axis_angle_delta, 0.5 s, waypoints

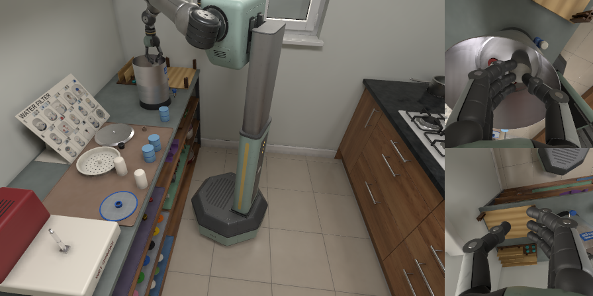R 437 -403 1222, 0 -1 -100, -28 96 -1, 25, tips 0 -23 145, 23 21 147, 0 21 146, -23 20 146. L 599 -89 1108, 1 1 -100, -79 -62 -2, 8, tips 0 14 145, 23 -12 147, 0 -12 147, -23 -11 146. Base. Camera -417 1084 1723, 31 -69 -66, -90 -44 3

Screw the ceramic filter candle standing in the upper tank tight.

right position: 0.2 -0.1 -0.1; gripper: 2.5; thumb: 0.0 0.0 0.0; index: 0.0 0.0 0.0; middle: 0.0 0.0 0.0; ring: 0.0 0.0 0.0
left position: 0.0 -0.3 0.4; rotation: -0.57 0.28 0.77 1.0; gripper: 0.3; thumb: 0.0 -0.2 0.0; index: 0.0 0.0 0.0; middle: 0.0 0.3 0.0; ring: 0.0 0.0 0.0
base: 0.0 0.0 0.0
